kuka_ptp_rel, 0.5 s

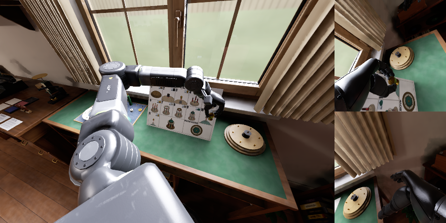R joints 69 50 -61 78 -78 41 -146, 628 -197 198, 1 80 -60, 100 -4 -4, 96, tips 15 -12 123, 21 106 124, 4 106 125, -13 107 122, -28 104 102. L joints 109 72 -104 118 81 -52 21, 462 263 195, 3 0 -100, -87 49 -2, 19, tips 16 -28 124, 24 -62 125, 7 -61 125, -10 -43 56, -22 -41 51. Torso joints 271. Base. Head 54 41. Camera 71 69 587, 41 61 -68, 80 -59 -5

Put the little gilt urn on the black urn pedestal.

R: PTP_REL {A1 0.13, A2 0.18, A3 -0.01, A4 0.32, A5 -0.11, A6 0.01, A7 0.28}
L: PTP_REL {A1 -4.76, A2 -21.37, A3 -1.27, A4 -16.14, A5 -6.01, A6 4.42, A7 10.57}
L: GRIP(3.5)
SET_torso({t1 -0.9})
